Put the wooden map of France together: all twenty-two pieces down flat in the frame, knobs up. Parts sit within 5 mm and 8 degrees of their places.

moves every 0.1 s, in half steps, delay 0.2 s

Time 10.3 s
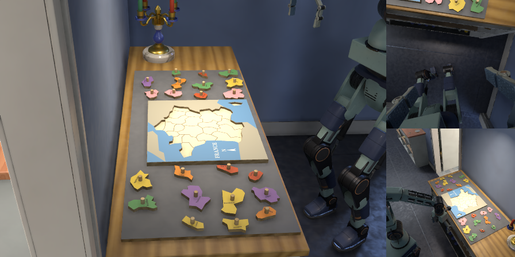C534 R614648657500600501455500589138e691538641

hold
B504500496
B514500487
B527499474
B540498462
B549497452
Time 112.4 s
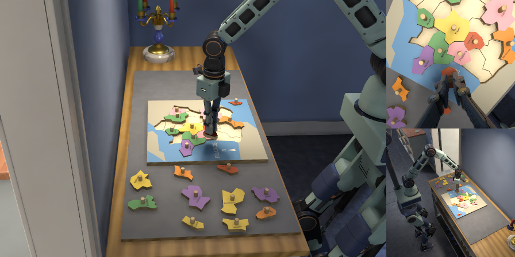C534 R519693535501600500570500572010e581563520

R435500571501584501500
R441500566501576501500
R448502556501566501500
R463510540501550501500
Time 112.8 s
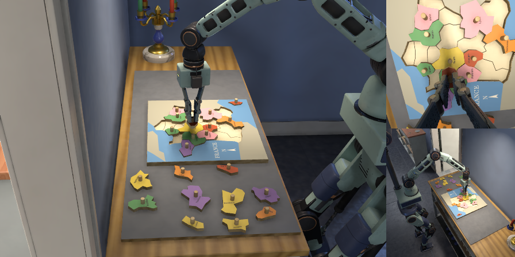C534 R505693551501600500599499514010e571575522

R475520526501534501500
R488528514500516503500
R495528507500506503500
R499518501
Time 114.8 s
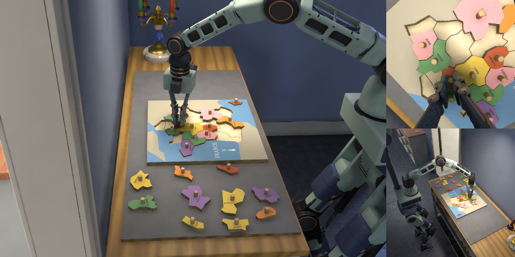C534 R495705562500600500596500471011e562590526

R500490500
R499470499
R500462494500498500500
R501472486500494500500
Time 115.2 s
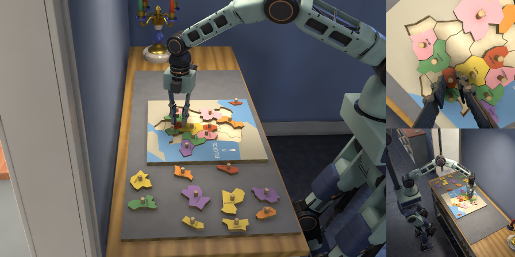C534 R495704562500600500596500471024e562590526

R504486466500486497500
R502490441500474497500
R503494415500464500500
R507498398500456500500
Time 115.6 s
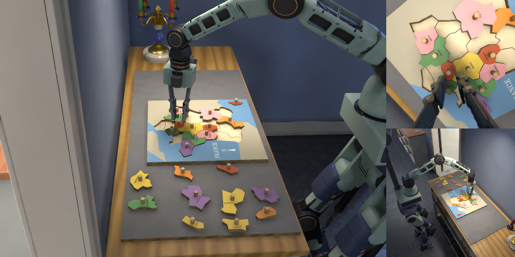C534 R495698558500600500597500476024e564585524

R509500389500452500500
R509500386500452500500
R509500386500452500500
R507500387500452500500
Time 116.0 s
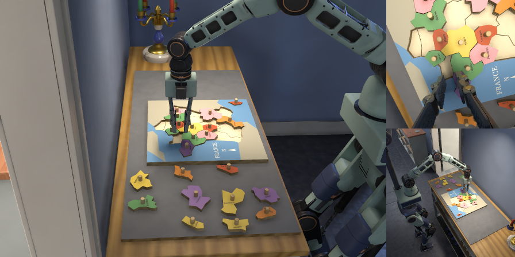C534 R497697537500600500600500508024e567580515

R507500393499456499500
R507500407499460499500
R504504428500468500500
R504510445500478500500
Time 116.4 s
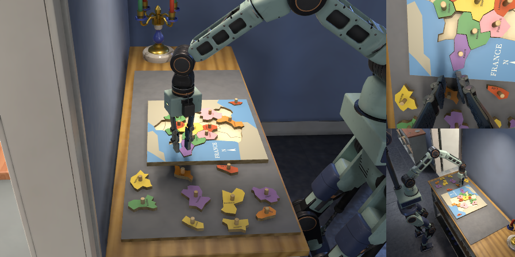C534 R498697512500600500590500543024e570577505

R503516468499488499500
R501518486499494499500
R500514497
R500506500499500501500
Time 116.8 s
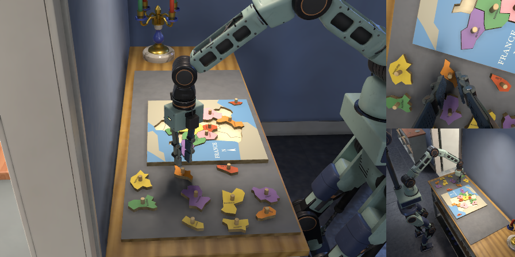C534 R499699499501600500581499559024e570578500

hold
hold
hold
R500514500
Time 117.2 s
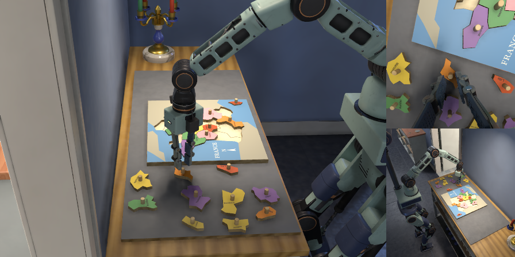C534 R499701499500600500580500559024e570579500

R500526500
R500528500
R500522500500500500476
hold
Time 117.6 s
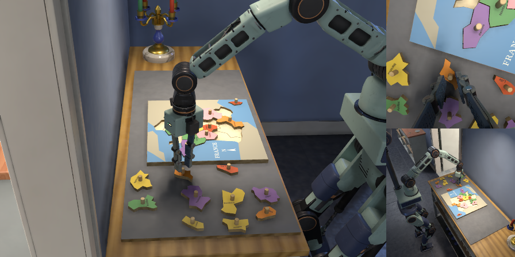C534 R499704499500600500580500559024e569581500

hold
hold
R500500500
hold
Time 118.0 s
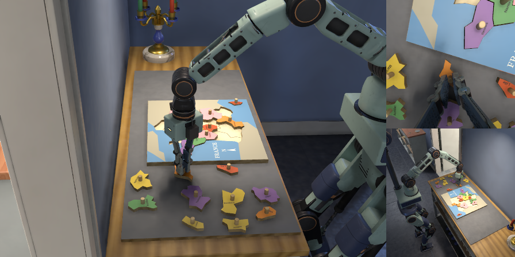C534 R499707499501600500580500559011e568582500

R500496500
R500476500
R499456501500498500500
R500448506500492500500
